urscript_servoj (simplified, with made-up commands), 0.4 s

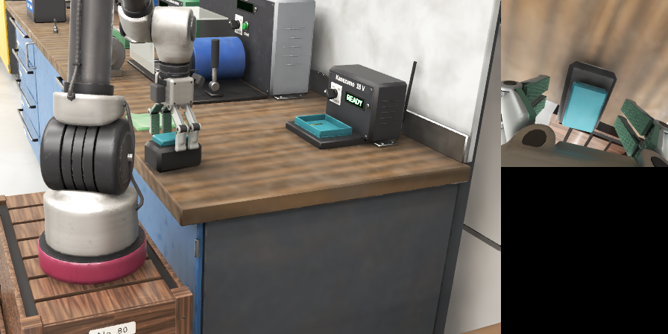R joints -60 7 133 1 40 52, 501 202 57, -1 0 -100, 14 -99 0, 112. Camera 56 -1091 521, 41 84 -36, 90 -42 5
servoj([-1.0485, 0.1234, 2.3184, 0.0105, 0.7020, 0.8989])
rq_move(0)

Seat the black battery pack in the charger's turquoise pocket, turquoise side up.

servoj([-1.0527, 0.1613, 2.3397, 0.0050, 0.6439, 0.9032])
